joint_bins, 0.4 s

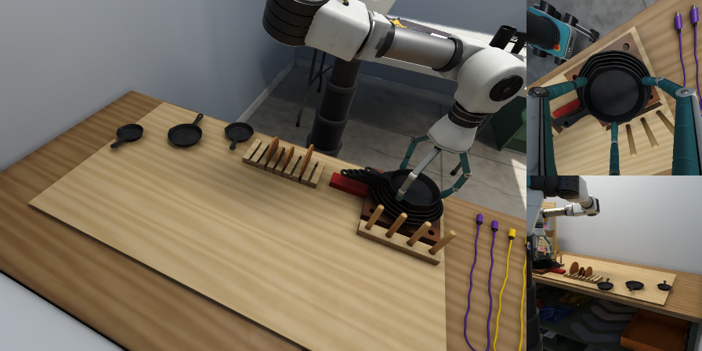R joints 76 27 -97 105 74 -81 87, 521 -19 99, 0 0 -100, 100 -10 0, 117, tips 0 -65 199, 56 33 199, -56 33 199. Torso joints 483. Base. Camera 874 -516 596, -66 18 -73, 20 98 6

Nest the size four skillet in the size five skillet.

128 128 128 128 128 128 128 151 128 120 128 139 135 128 116 134 128 128 128 128 128
